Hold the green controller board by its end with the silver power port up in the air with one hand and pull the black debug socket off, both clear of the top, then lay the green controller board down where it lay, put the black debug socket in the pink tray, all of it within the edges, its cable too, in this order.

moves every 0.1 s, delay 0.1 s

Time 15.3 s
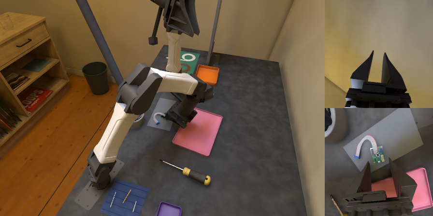C545 R508671410478594525561494579052 L529567384572526435563517576027

R504521505496497497500
R502522500495498498500
R504522496494498498500
R505522494493499497491
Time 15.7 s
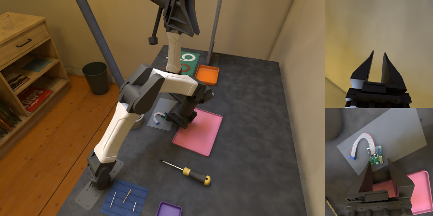C545 R509675411479595522560495580046 L529567384572526435563517576027

R505521494
R507521496495499497463
R507520496495499497500
hold
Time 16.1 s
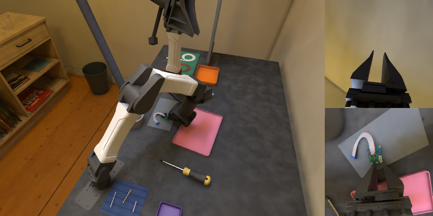C545 R508675410478595520560497580018 L529567384572526435563517576027

hold
hold
hold
R506519498496499497510
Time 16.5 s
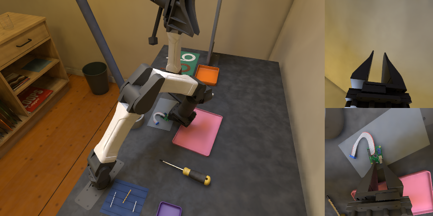C545 R508675410478595520560496580018 L529567384572526435563517576027

R504510499498500498508
R500501499500500500500
R500499500501500500504
hold
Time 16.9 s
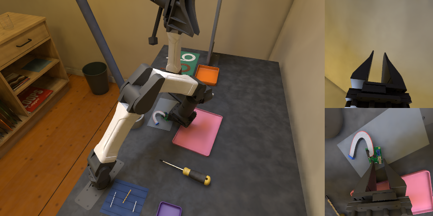C545 R509675410479596521560496580026 L529567384572526435563517576027

hold
R499499499500500500530
R498491500501499499500
R498483499502499499500
